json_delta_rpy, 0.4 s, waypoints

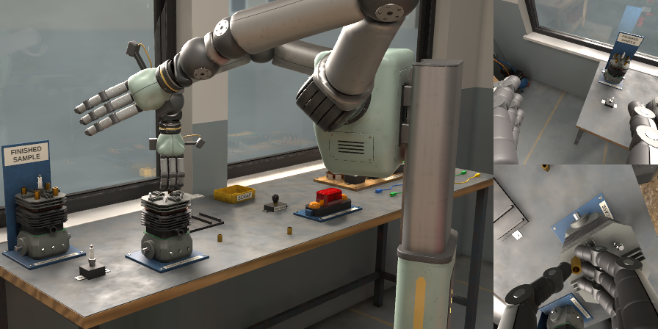R 602 -64 201, 1 0 -100, -62 79 0, 9, tips 0 -14 144, 23 8 145, 0 13 147, -23 8 145. L 470 420 470, 86 -7 -50, -8 -100 0, 126, tips 0 76 145, 23 -74 147, 0 -74 147, -23 -74 147. Base. Camera -254 1536 661, 36 -91 -22, -93 -37 1

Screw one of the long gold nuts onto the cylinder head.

{"right": {"position": {"x": 1.1, "y": 2.6, "z": 0.0}, "rotation": {"roll": 0.4, "pitch": 0.2, "yaw": -42.4}, "thumb": {"thumb_x": 0.0, "thumb_y": 0.1, "thumb_z": -0.3}, "index": {"index_x": 0.0, "index_y": -0.2, "index_z": 0.0}, "middle": {"middle_x": 0.0, "middle_y": 0.9, "middle_z": 0.0}, "ring": {"ring_x": 0.0, "ring_y": 0.5, "ring_z": -0.1}}, "left": {"position": {"x": 0.3, "y": 0.7, "z": -0.1}}, "base": {"forward": -0.1, "left": 0.0, "turn_left": 0.1}}
